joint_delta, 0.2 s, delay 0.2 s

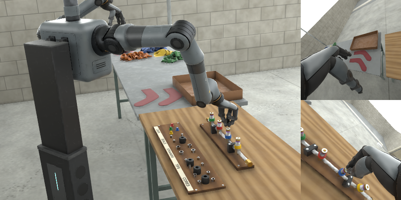R joints 31 99 -91 103 0 -27 127, 430 -537 127, 0 -1 -100, 83 -55 0, 0, tips 15 39 123, 24 49 124, 6 49 124, -13 41 62. L joints 48 66 -19 123 63 -98 51, 561 230 530, 0 0 -100, -100 0 0, 96, tips 17 13 122, 29 -106 123, 6 -107 125, -18 -107 121. Torso joints 873. Base. Camera -1036 -1279 841, 73 59 -34, 61 -79 -7

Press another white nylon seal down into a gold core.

R487477505474482503516500t501502499i500504500m500500500r500500499 L500500499500500500500500 B500500500
